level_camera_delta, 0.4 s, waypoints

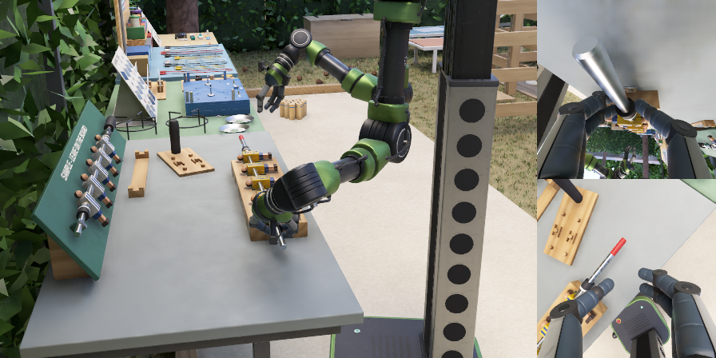R -25 529 2102, -35 93 12, 58 12 80, 33, tips 0 -26 145, 12 24 147, -12 25 146. L -1 639 1385, 5 75 66, -99 -2 10, 18, tips 0 19 145, 12 -16 145, -12 -18 146. Base. Camera 1514, -1 35 94, 100 3 0

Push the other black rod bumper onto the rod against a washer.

R500500499500500500501t500501500i500500500m500500500 L498500514501500500485t500496499i500500500m500508498 B500500500
